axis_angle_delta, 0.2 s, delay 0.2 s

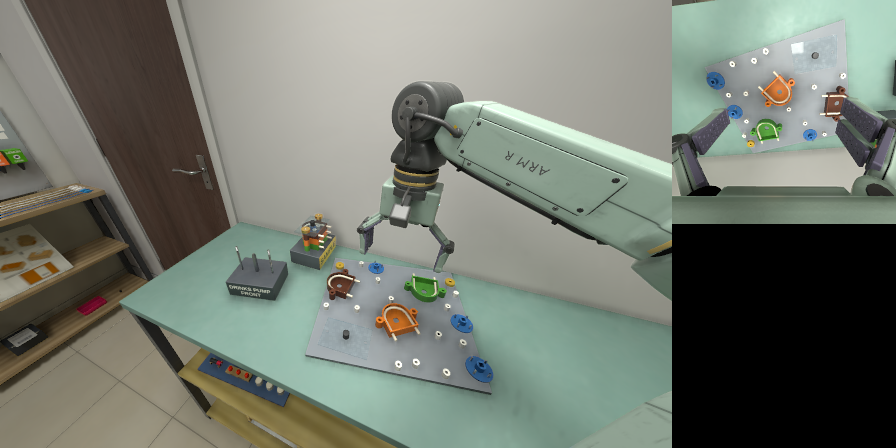R 586 45 1043, 0 0 -100, 10 99 0, 120. Base. Camera 239 34 1314, 79 32 -52, 37 -93 0

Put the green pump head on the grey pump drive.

position: 6.5 -3.0 -6.0; rotation: 0.01 -0.01 -1.00 27.9; gripper: 8.6
base: 0.0 0.0 0.0
